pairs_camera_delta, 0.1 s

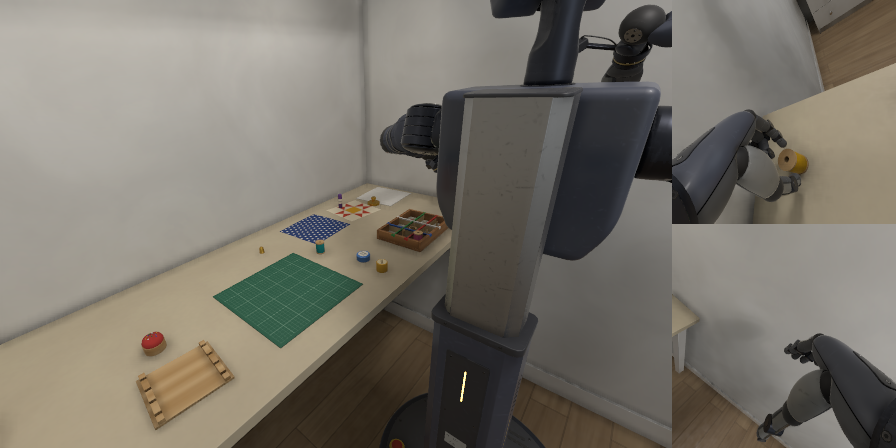R 708 -290 853, 7 91 42, 54 -38 75, 96, tips 15 -12 123, 21 106 124, 4 106 125, -13 107 122, -28 104 102. L 483 -102 1344, 6 90 42, -93 -11 36, 25, tips 15 -19 124, 15 -75 125, 6 -43 74, -10 -40 66, -21 -39 60. Base. Camera 542, -6 -91 -42

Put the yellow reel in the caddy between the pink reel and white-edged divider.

R: position x=+0 y=+0 z=+0 thumb thumb_x=+0 thumb_y=+0 thumb_z=+0 | L: position x=+0 y=+0 z=+1 rotation rx=+0.1 ry=+0.0 rz=+0.0 grip=+1 thumb thumb_x=+0 thumb_y=+0 thumb_z=+0 index index_x=+0 index_y=+0 index_z=+0 middle middle_x=+0 middle_y=+0 middle_z=+0 ring ring_x=+0 ring_y=+0 ring_z=+0 little little_x=+0 little_y=+0 little_z=+0 | base forward=+0 left=+0 turn_left=+0.0
